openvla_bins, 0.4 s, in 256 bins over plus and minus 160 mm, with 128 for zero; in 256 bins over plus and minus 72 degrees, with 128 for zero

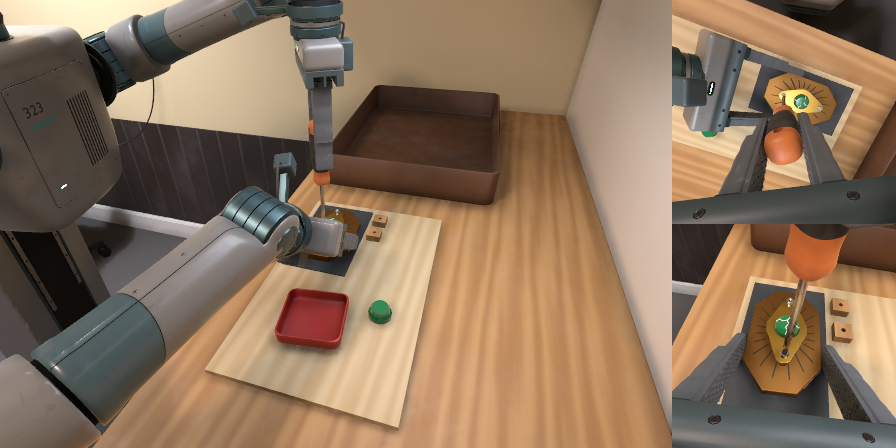R -18 23 705, 26 8 96, 95 16 -27, 88. L -21 -103 609, 3 81 58, -17 -57 80, 33. Base. Camera 1256, -2 -81 -58

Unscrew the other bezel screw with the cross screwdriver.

128 128 128 128 128 128 155 126 127 129 126 58 78 0 128 128 128
